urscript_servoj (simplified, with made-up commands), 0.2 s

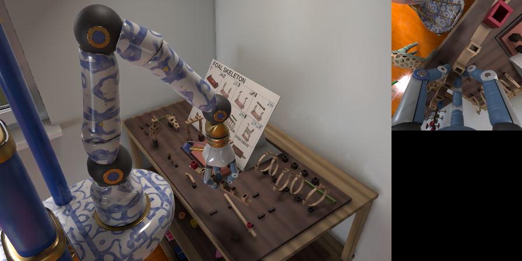R joints 17 3 -9 138 1 39 -32, 321 -127 177, 2 -1 -100, 99 10 1, 15, tips 0 -20 147, 11 8 144, -10 8 145. Torso joints 508. Base. Camera -122 -633 833, 48 66 -57, 78 -62 -6
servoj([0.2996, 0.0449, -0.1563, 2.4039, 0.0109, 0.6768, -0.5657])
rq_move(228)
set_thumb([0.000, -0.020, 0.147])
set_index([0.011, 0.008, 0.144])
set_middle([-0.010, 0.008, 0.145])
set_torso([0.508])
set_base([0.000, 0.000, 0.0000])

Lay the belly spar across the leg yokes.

servoj([0.2704, -0.0062, -0.1244, 2.3617, 0.0012, 0.7694, -0.6716])
rq_move(254)
set_thumb([0.000, -0.012, 0.143])
set_index([0.007, 0.004, 0.142])
set_middle([-0.006, 0.002, 0.142])
